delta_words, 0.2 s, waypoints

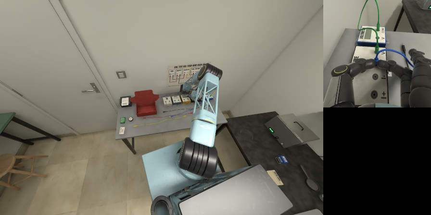R 454 972 881, 79 60 14, 18 0 -98, 3, tips 0 -16 159, 30 94 177, 0 10 161, -30 94 176. Camera 1027, 0 80 60, 100 0 0

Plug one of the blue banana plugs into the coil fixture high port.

R right 1 down 2 near 1 tipaway 0 open 1t500499500i500500500m500501500r500500500
